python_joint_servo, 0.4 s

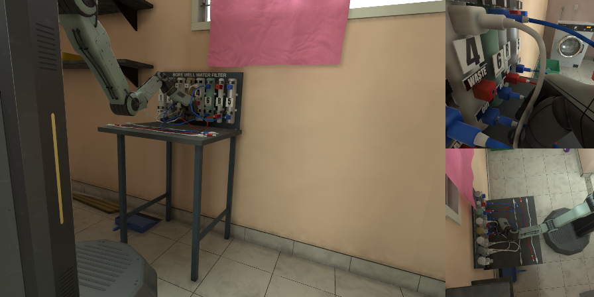R joints -2 33 85 -43 -93 101, 770 -126 799, 54 -10 -84, -18 -98 0, 9, tips 20 36 149, 21 76 150, 8 53 90, -13 48 80. Torso joints 455. Base. Camera -565 -648 887, 95 23 -20, 24 -97 5
arm.servo_j([-0.036, 0.581, 1.489, -0.751, -1.631, 1.761])
arm.gripper.move(0.009)
arm.move_thumb(0.020, 0.036, 0.149)
arm.move_index(0.021, 0.076, 0.150)
arm.move_middle(0.008, 0.053, 0.090)
arm.move_ring(-0.013, 0.048, 0.080)
torso.move(0.455)
base.move(0.000, 0.000, 0.000)

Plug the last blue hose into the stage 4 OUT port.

arm.servo_j([-0.038, 0.584, 1.489, -0.751, -1.634, 1.761])
arm.gripper.move(0.001)
arm.move_thumb(0.020, 0.041, 0.149)
arm.move_index(0.022, 0.069, 0.150)
arm.move_middle(0.008, 0.053, 0.089)
